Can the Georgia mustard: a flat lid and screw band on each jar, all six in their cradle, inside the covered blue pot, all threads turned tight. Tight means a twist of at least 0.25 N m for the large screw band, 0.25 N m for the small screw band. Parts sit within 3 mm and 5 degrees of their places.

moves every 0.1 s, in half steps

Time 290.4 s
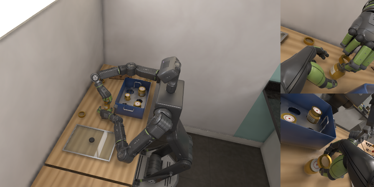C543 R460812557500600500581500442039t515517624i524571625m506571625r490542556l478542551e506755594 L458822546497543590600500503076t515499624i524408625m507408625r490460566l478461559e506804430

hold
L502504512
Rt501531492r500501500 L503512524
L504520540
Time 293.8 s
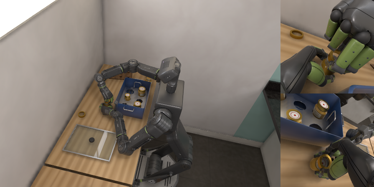C543 R461815560485598511580519443039t514517624i524571625m506571625r490543556l478542551e509752601 L458829562498544590600500502043t515483624i524425625m507423625r490459557l478459551e506808446

R505510495511500514500 Lr500498499l500499500
R500508498t504531492m500484494
R496504503
R493502506498500498500
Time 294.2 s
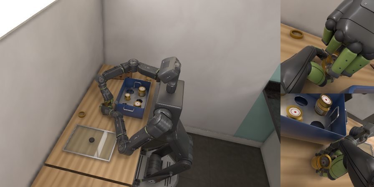C543 R460817561481597514579524444039t516517624i524571625m506571625r490543556l478542551e510752602 L458829562498544590600500502043t515483624i524425625m507423625r490457556l478458551e506808446

R493500506492500491500
R495502503486500482500
R495504503485500478500
R496506503485500478500
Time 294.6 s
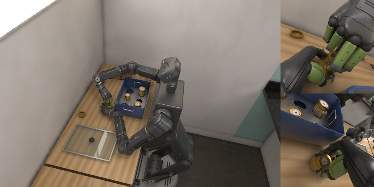C543 R459818561493600504581508442039t516517624i524571625m506571625r490543556l478542551e508755598 L458829562498544590600500502043t515482624i524425625m507423625r490457556l478458551e506808446

R500506502489500484500
R502506502494500491500
R502502500497500496500
hold
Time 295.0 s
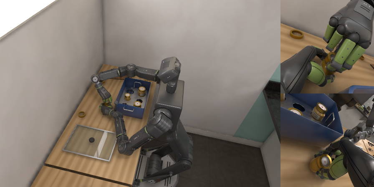C543 R459819561500600499582499442039t516517624i524571625m506571625r490543556l478542551e506758594 L458829562498544590600500502043t515482624i524425625m507423625r490457556l478458551e506808446

hold
R504502499502520500500
R504502499502544500500e517500535
R502502502500568500500
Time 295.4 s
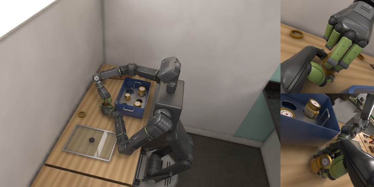C543 R459819561500600500568500427039t515517624i524571625m506571625r490543556l478542551e508758597 L458829562498544590600500502044t515482624i524425625m507423625r490457556l478458551e506808446

R502504502500586500500
R504504501502598500500e560502584
R504504501502604500500
R504504501500606500500e571488578
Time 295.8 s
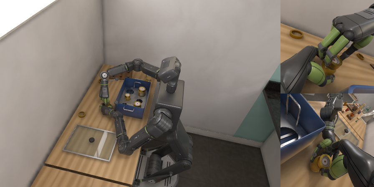C543 R459819561500600500503500400039t515517624i524571625m506571625r490543556l478542551e519757614 L458829562498544590600500502044t515482624i524425625m507423625r490457556l478458551e506808446

R504504501500602500500
R504504501500590500500e548468545
R504504501500578500500
R504506501502570500500e518456517
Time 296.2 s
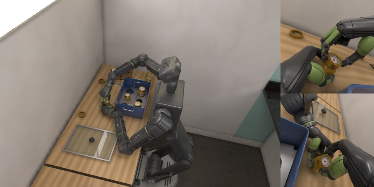C543 R459819561500600500444500417039t515517624i524571625m506571625r490543556l478542551e529751624 L458829562498544590600500502043t515482624i524425625m507423625r490457556l478458551e506808446

R506506501502564500500
R506504501500560500500e502460502
R506506501500558500500
R508506498500558500500
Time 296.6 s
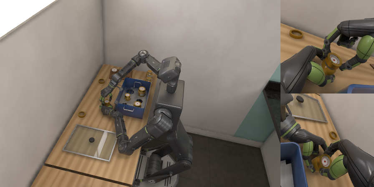C543 R459819562500600500415500448039t516517624i524571625m507571625r490543556l478542551e530743625 L458829562498544590600500502043t515483624i524425625m507423625r490457556l478458551e506808446

R508506498502566500500
R506504499500572500500
R505504497500580500500e474520481
R505504497500592500500
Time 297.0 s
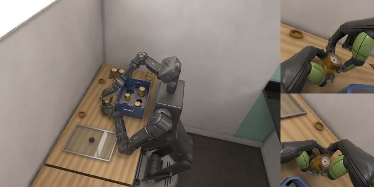C543 R459819562500600500400500500039t516517624i524571625m507571625r490543556l478542551e527747623 L458829562498544590600500502043t515483624i524426625m507424625r490457556l478458551e506808446

R505504497500602500500
R505504495500604500500e438520437
R505502495500604500500
R505502495502604500500
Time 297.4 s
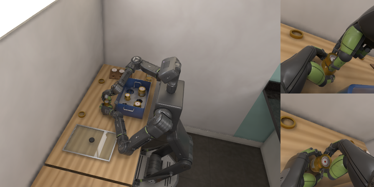C543 R459819562499600499427500569039t515517624i524571625m507571625r490543556l478542551e516751611 L458829562498544590600500502043t515483624i524426625m507424625r490457556l478458551e506808446

R505502495502604498500e447526421
R505502495500604498500e454510424
R505502495500600500500e459484427 Lt503470492i498515497m499516495
R505502495502588500500e466468433
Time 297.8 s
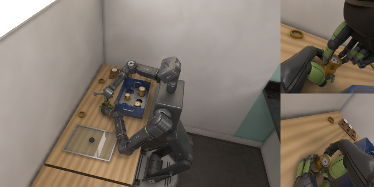C543 R459819562500600500492501600039t515517624i524571625m507571625r490543556l478542551e506752596 L458829562498544590600500502043t515483624i524426625m506424625r490457556l478458551e506808446

R503502495502572500500e474474444
R503502495500552500500i497483496e484488462
R503500495500532500500
R504500497500516500500
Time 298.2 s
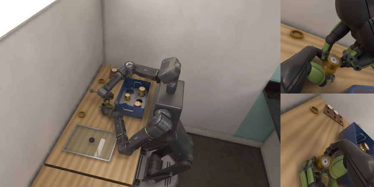C543 R459819562501600500526500597039t515517624i523571626m506571625r490543556l478542551e503749588 L458829562498544590600500502043t515483624i524426625m506424625r490457556l478458551e505809446

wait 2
Lt502476495i498512498m500513497
Lt501491499i499505499m500505499
Lt500501500i500499500m500499500
R502500498498496500500 Lt500503500i500497500m500497500
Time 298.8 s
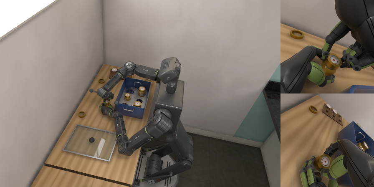C543 R459819562501600500527500596039t516517624i523571626m506571625r490543556l478542551e503749588 L458829562498544590600500502047t515485624i524424625m506422626r490457556l478458551e505809446

R502498498498484500500 L502496500502500500500t500504500i500495500m500495500
R502492498500466502500 L502492500504500501500t500510500i500489500m500489500r500501502l500500502
R502482498500436502500e512464528 L502488498508500500500t500508500m500492500r500502506l501502505
R502472500500410500500 L503484495512500500500t500505500i500494500m500496500r500501504l501503505
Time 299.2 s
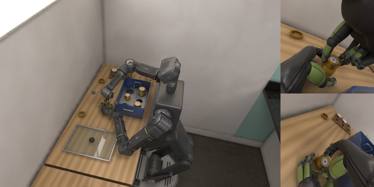C543 R459817561500600500492500600039t516517624i523571626m506570625r490543556l478542551e504745591 L458827562498540592600500502065t515493624i524414626m506413626r490459560l478459554e506809446

R502466502500398500500t501531492i498483495 L503480495515498501500t500501500i500499500l501502505
R504468499500396500500e540458567 L504480497515500501500m500501500r500502503l500500503
R502472500500396500500e546464568 L502482500512500500500t500499500r500502504l500500502
R502478500500396500500e556474574 L500488498508500500500l500500502
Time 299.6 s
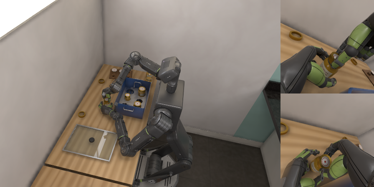C543 R459812561500600500425500566039t516517624i523571626m506570625r490543556l478542551e512736605 L458823561498531595600500502065t515493624i524413626m506413626r490461564l478460558e510811445

R502490500500396498500e559486572 L502494498r500500502
R502494500498396498500e562490567 L502496498502500500500
R502496500498398500500 Lr500499501
R502496500498402500500e547494542
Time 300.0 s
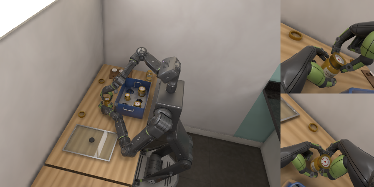C543 R460811561501600500400501495039t516516624i523571626m506570625r490543556l478542551e525734619 L458823561498530595600500502065t515493624i524413626m506413626r490460565l478461559e511812445

R500498500500418500500e528478519
R498496498498438500500
R500496498498448500500e504480497
R500496498500448500500
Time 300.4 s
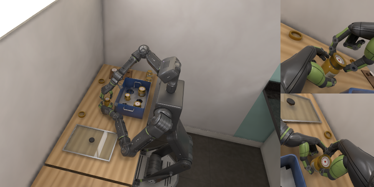C543 R459811562501600500413500450039t516516624i523571626m506570625r490543556l478542551e529729622 L458823561498530595600500502065t515493624i524413626m506413626r490460566l478461560e511812445

R500496498500448500500e504522509
R502498498500448500500
R504498499500448500500
R504496497500448500500t500531492m500485495
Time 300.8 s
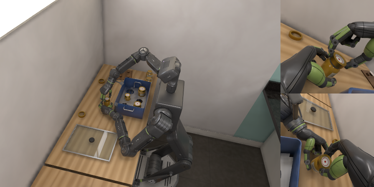C543 R459811562500600500437500422039t515516624i523571626m506570625r490543556l478542551e530736623 L458823561498530595600500502065t515493624i524413626m506413626r490460566l478461560e511812445

R503496495498438500500 L502496498
R503496495498424500500
R503496495500414500500
R501496496500404502500e440530447
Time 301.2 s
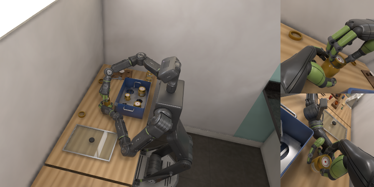C543 R459811562501600500489500401039t513517624i523570626m507571625r490543556l478542551e525747620 L458823561498530595600500502065t515493624i524413626m506413626r490460566l478461560e511812445

R502496498498396502500t504531492
R504496497500394500500e428514417 L502498502
R504496497500396500500 L501496506
R504496497502398500500 L502498510
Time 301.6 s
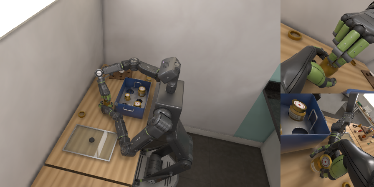C543 R459811561500600498561499420039t514517624i523570626m507571625r490543556l478542551e511750605 L458823562498530595600500502065t515493624i524413626m506413626r490460566l478461560e510812446

R504496499502408500500e454498411 L502498512
R502496500502434502500 L502498510
R502494500502462502500 L502498508
R504498501502484500500
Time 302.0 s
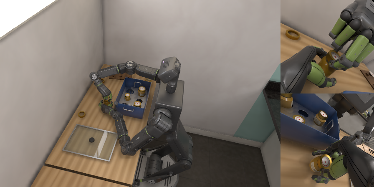C543 R459811561500600499588499452039t514516624i523570626m507571625r490543556l478542551e505750592 L458823565498530595600500502065t515493624i524413626m506413626r490460566l478461560e510812448

hold
R502498500 Lr500500501
hold
hold
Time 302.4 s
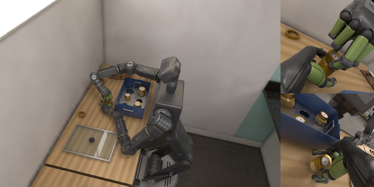C543 R459811561500600500588499453039t514516624i523570626m507571625r490543556l478542551e504750591 L458823565498530595600500502065t515493624i524413626m506413626r490460566l478461560e510812448

hold
Lt500489500i500510500m500511500
L502496500500500502500t500488500i500511500m500512500
Rt504531492i498484496m499484494 Lt500488500i500511500m500512500
Lt500490500i500512500m500513500
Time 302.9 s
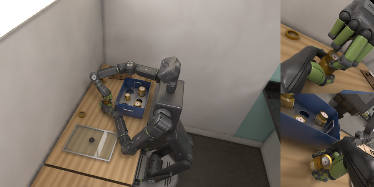C543 R459811561500600500588499453039t514516624i523570626m507570625r490543556l478542551e504750591 L458823565498530595600501502044t515483624i524424626m506424626r490460566l478461560e511812448

L502498498t500498500i500502500m500503499
R504496499500504500500 Lt501486498i499504499m499507497r500500497l501500498
R504496499500522500500 Lt502475494i499508498m499511495
R502496500500544502500 Lt502480495i499507498m499509496r500500497l501500497
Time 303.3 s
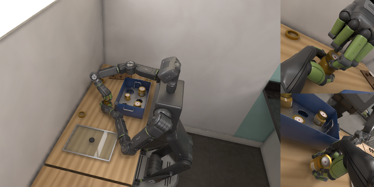C543 R459811561500600500585499447039t515516624i523571626m506570625r490543556l478542551e505750593 L458823564498530595600501502039t515481624i523429625m506426625r490460564l479461558e511812448

R502498500500570502500e533500561 L502498500t502479495i499507498m500511496r500500497
R504498501500590500500 Lt502477494i499509498m500513496r500500497l500500498
R504498501500602500500e559494588 Lt502474493i499510498m500514496r500500497l500500498
R504500501500608500500 Lr500500497l500500498
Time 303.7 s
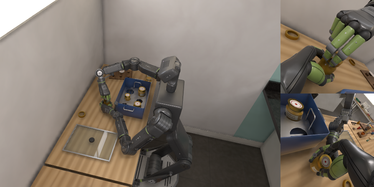C543 R459811561500600500540500408039t515516624i523571626m506570625r490543556l478542551e514750608 L458823565498530595600501502037t514480624i523429625m507426625r490460561l479460555e511812448

R504498499500610500500e569482580 Lt503471492i499513497m499518495l500499498
R502498500500608500500 Lr500499497l500499498
R502498498500596500500e552458545
R502498500500584502500 Lt505471491l500499498
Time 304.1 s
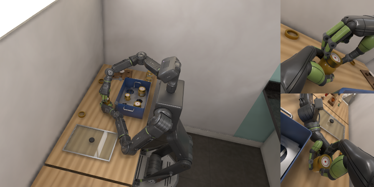C543 R459811562500600500466500406039t515517624i523571626m506570625r490543556l478542551e527744622 L458823565498530595600501502036t514480624i524430625m507427626r490459557l479459553e511812448

R502498500502576500500e520440510 Lr499499499
R502498500500564500500
R504500499500554502500e497436484
R506502499502550500500e494448483 Lr500499499
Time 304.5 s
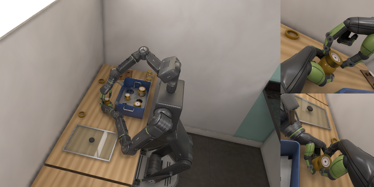C543 R459811561500600499426499432039t515517624i523571626m506571625r490543556l478542551e529732622 L458823565498530595600501502036t514480624i524431625m507427626r490458557l478459551e511812448

R504498499502550500500e496472489
R504500499502552500500
R504500499502558500500
R504498499502564500500
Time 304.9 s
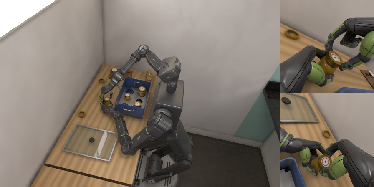C543 R459811561500600499406500465039t515517624i523571626m506571625r490543556l478542551e528729621 L458823565498530595600501502036t514480624i524431625m507427626r490457556l478459551e511812448

R504498499500570500500
R504498497500586500500
R504498497502602500500e445508448
R503498495502610500500
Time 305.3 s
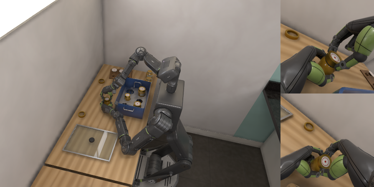C543 R459811562500600499403501525039t515517624i523571626m506571625r490543556l478542551e522732615 L458823565498530595600501502036t514480624i524431625m507428625r490457556l478459551e511812448

R503498495502608500500e436506423
R505498495502596500500
R505498497502582500500
R505498497502562498500
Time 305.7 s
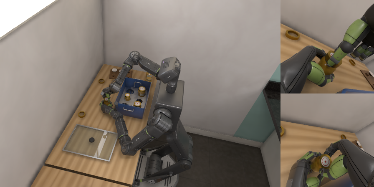C543 R459811562499600499443500582039t515517624i523571626m506570625r490543556l478542551e511734602 L458823564498530595600501502035t515480624i524431625m507428625r490457556l478459551e511812448

R505496497502544498500e479508466
R505498497500536500500
R504498499500534500500
R504498499500526498500t507531492i498484495
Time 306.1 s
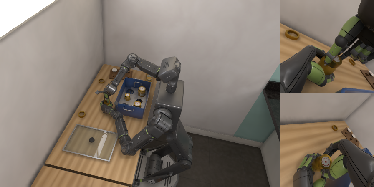C543 R459811561499600500468500595039t511517624i524570626m507571625r490543556l478542551e507736596 L458823565498530595600501501034t515480624i524432625m507429625r490457556l478459551e511812448

R504498499500518498500
R505498497500514498500t511531492m499483493
R502496500500498500500 L502498500500500500500
Lt504470492i498508498
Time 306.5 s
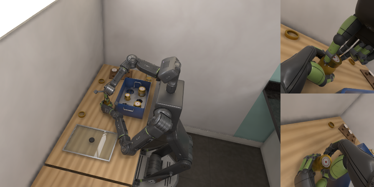C543 R459811561500600500475500597039t511517624i524570625m507571625r490543556l478542551e507737595 L458823565499530595600501501034t516480624i524433625m507429625r490457556l478459551e510812448

hold
hold
Rt511532492
R504496497500504500500
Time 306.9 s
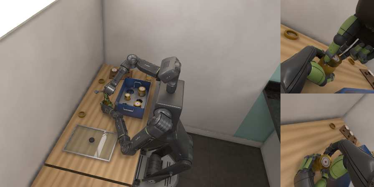C543 R459811562500600500473500596039t512517624i524570625m507571625r490543556l478542551e507737596 L458823565499530595600501500034t516479624i523432625m507429626r490457556l478459551e510812448

R504496499500508500500
R504496499500512500500
R502496500500512500500
hold
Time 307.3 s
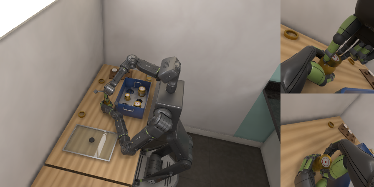C543 R459811562500600500478500598039t513516624i524570625m507571625r490543556l478542551e506737595 L459823565500530595600501500034t516479624i523432625m507429626r490457556l478459551e510812448

R502496500500498500500t512532491 L502498500500500500500
R504496499500498500500
Lt501471492m499515494
hold
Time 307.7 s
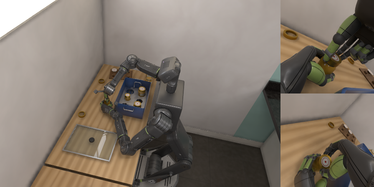C543 R459811562500600500476500597039t514516624i524570625m507571624r490543556l478542551e506737595 L459823565501530595600501499034t516479624i523432625m506429626r490457556l478459551e510811447

hold
R502496498500492500500 Lt500478495i500507499m499511496
R502496498500484500500 Lt500492499i500502500m500504499
R502496500500482500500 Lt500501500i500499500m500499500
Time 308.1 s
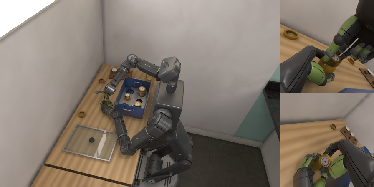C543 R459811562500600500468500595039t517516625i524570625m507570624r490543556l478542551e507737596 L458823565500530595600501499035t516480624i524432625m506429626r490457556l478459551e510811447

R502496500500484500500 Lt500503500i499497500m500497500
R502496500500490502500 Lt500504500i500495500m500495500
Rt501532491m499487495 Lt499516500i500481500m500483499r500500503l500501501
Rt497532492 Lt499519500i500478500m500481499r500501504l501502505
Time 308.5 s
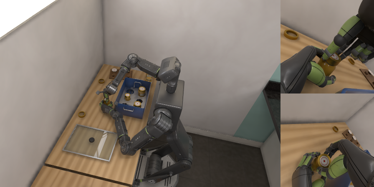C543 R459811562500600500462500593038t524516624i523571625m506568624r490543556l478542551e508736598 L458823565500530595600501500058t516491624i523418626m507417626r490457557l478459552e510812448

Lt499513500i500484499r500502507l500501504
Rt496532492m500487496 Lt499504500i500494500m500494500r500502506l500501503
Lr500500504l500500502
Lr500500504
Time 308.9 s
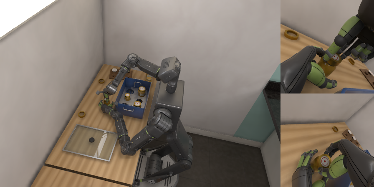C543 R459811562500600501462499593039t520517625i523571625m505569624r490543556l478542551e508736598 L458823565500530595600501500077t515499624i523408626m506407625r490459563l478460556e510812448

Rt498532491 Lr500500504l501500502
Lr500500504
Rt498532492 Lr500501504l500500502
Ll500500502
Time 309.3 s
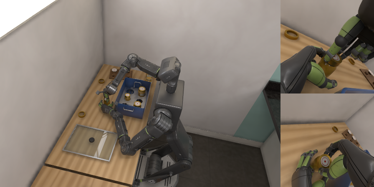C543 R459811562499600501462499593039t518517625i523571625m505570625r490543556l478542551e508736598 L458823565499530595600501500076t515499624i523408626m506407625r490460567l478461559e510812448

Rt498531492
hold
hold
hold
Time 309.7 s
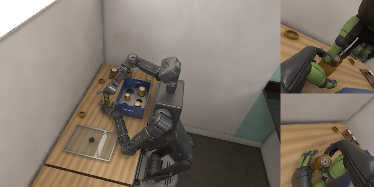C543 R459811562499600501462499593039t515517625i523571625m506570625r490543556l478542551e508736598 L458823565499531595600501500076t515499624i523408626m506407625r490460567l478461560e510812448

R504482497 L504494487
R504464497 L503492473r500499501
R504438499498494500500 L502490457r500500499
R508422500498484498500e520454516 L503488446
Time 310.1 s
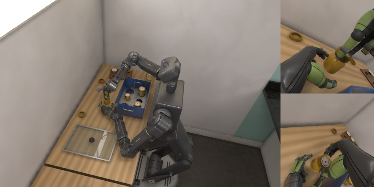C543 R459802562499600500459500591039t515517625i523571625m506570625r490543556l478542551e509733599 L459822558500530595600501500076t515499624i523408626m506407625r490460568l478461560e510811443

R517422503500466498500e533448534 L503486444r500500498
R523430503500448500500e544456546 L502488451
R530442508500440500500e555468560 L503490463
R535452509500436500500e562480565 L503494475
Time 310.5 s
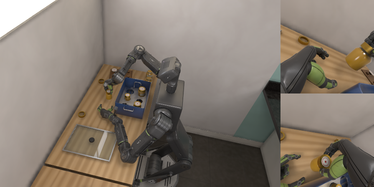C543 R464789563500600500428500570039t514517625i523571625m506570625r490543556l478542551e518723609 L459820549500530595600501500076t515499624i523408626m506407625r490460566l478461560e511809433

R539460511500436500500e566490566 L502496487
R543464512500436500500e573498567
R547470511498436500500e579506566
R551476512500436498500e582516563
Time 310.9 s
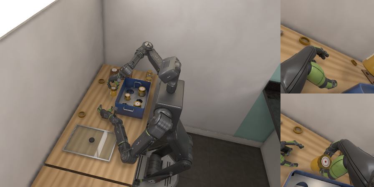C543 R473782565499600499404500529039t514517625i523571625m506570625r490543556l478542551e534723623 L459820548500530595600501500076t515499624i523408626m506407625r490460566l478461560e511808431

R553480512500436498500e585520556
R553484512500436500500e588524552
R553486512500434500500
R555490511500434500500
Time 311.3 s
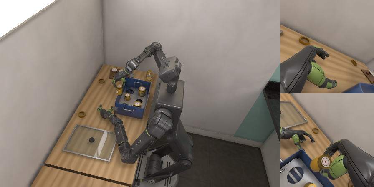C543 R484779568500600499402500481039t514517625i523571625m506570625r490543556l478542551e552728634 L459820548500530595600501500076t515499624i523408626m506407625r490460566l478461560e511808431

R555492509500434500500
R555496509500436498500
R555496511500436498500
R555498511500434500500i498484496m500484494
